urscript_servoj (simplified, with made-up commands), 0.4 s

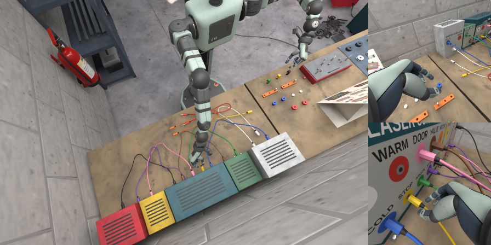R joints 95 5 -14 57 12 -5 99, 674 -398 61, 59 17 -79, 0 -98 -21, 12, tips 13 22 104, 13 56 105, 6 37 62, -8 34 56. L joints 96 97 87 123 44 -13 -50, 415 292 251, -5 -59 -81, -100 9 -1, 12, tips 12 -22 104, 13 -57 105, 6 -36 62, -8 -34 55. Torso joints 792. Base. Camera 775 -458 1092, -35 8 -93, 42 90 -8
right: servoj([1.6498, 0.0911, -0.2418, 0.9950, 0.2129, -0.0955, 1.7197])
right: rq_move(218)
right: set_thumb([0.013, 0.022, 0.104])
right: set_index([0.013, 0.056, 0.105])
right: set_middle([0.006, 0.037, 0.062])
right: set_ring([-0.008, 0.034, 0.056])
left: servoj([1.6762, 1.6893, 1.5197, 2.1524, 0.7637, -0.2293, -0.8683])
left: rq_move(216)
left: set_thumb([0.012, -0.022, 0.104])
left: set_index([0.013, -0.057, 0.105])
left: set_middle([0.006, -0.036, 0.062])
left: set_ring([-0.008, -0.034, 0.055])
set_torso([0.792])
set_base([0.000, 0.000, 0.0000])

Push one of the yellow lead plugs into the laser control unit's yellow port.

right: servoj([1.6709, 0.0770, -0.2375, 1.0340, 0.2262, -0.0744, 1.7280])
right: rq_move(217)
right: set_thumb([0.013, 0.021, 0.104])
right: set_index([0.013, 0.056, 0.106])
right: set_ring([-0.008, 0.034, 0.055])
left: set_middle([0.006, -0.037, 0.062])
set_base([0.000, 0.000, 0.0002])
